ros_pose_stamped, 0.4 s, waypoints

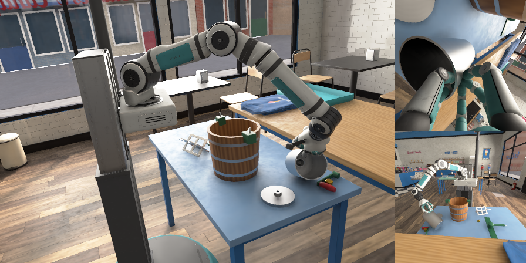R 643 -212 895, 20 65 -73, 74 39 55, 6, tips 0 -7 144, 17 -2 139, 5 7 139, -6 15 139, -8 0 144. Base. Camera 38 -1109 1412, 18 91 -37, 97 -23 -10
pose: {position: {x: 0.6427, y: -0.2119, z: 0.8947}, orientation: {x: -0.416, y: -0.831, z: -0.363, w: 0.060}}
gripper: {position: 0.0057}
thumb: {thumb_x: 0.0000, thumb_y: -0.0074, thumb_z: 0.1437}
index: {index_x: 0.0165, index_y: -0.0022, index_z: 0.1386}
middle: {middle_x: 0.0053, middle_y: 0.0071, middle_z: 0.1390}
ring: {ring_x: -0.0064, ring_y: 0.0149, ring_z: 0.1386}
little: {little_x: -0.0079, little_y: -0.0003, little_z: 0.1440}
base: {forward: 0.0000, left: 0.0000, turn_left: 0.000}

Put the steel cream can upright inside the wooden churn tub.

pose: {position: {x: 0.6547, y: -0.1730, z: 0.9138}, orientation: {x: -0.416, y: -0.832, z: -0.361, w: 0.060}}
gripper: {position: 0.0000}
thumb: {thumb_x: 0.0000, thumb_y: 0.0080, thumb_z: 0.1334}
index: {index_x: 0.0091, index_y: -0.0026, index_z: 0.1359}
middle: {middle_x: -0.0029, middle_y: -0.0033, middle_z: 0.1300}
ring: {ring_x: -0.0033, ring_y: 0.0047, ring_z: 0.1340}
little: {little_x: 0.0173, little_y: 0.0051, little_z: 0.1249}
